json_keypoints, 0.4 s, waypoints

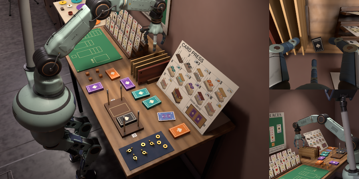R 597 13 150, -3 -3 -100, 51 86 -5, 90, tips 0 -53 147, 46 26 147, -46 27 146. Base. Camera -105 -1112 1079, 32 63 -71, 89 -45 0
{"arm": {"points": [601.0, 17.0, 269.6, 568.9, -34.6, 152.3, 624.8, 60.4, 147.1], "thumb": [0.0, -53.3, 146.6], "index": [46.1, 26.3, 146.5], "middle": [-46.0, 26.6, 146.2]}, "base": [0.0, 0.0, 0.000]}

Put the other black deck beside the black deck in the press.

{"arm": {"points": [643.7, 65.2, 228.7, 645.6, 4.3, 111.4, 641.2, 114.8, 106.2], "thumb": [0.0, -53.5, 146.2], "index": [46.1, 26.7, 146.5], "middle": [-46.0, 26.8, 146.7]}, "base": [-0.3, -0.2, 0.000]}
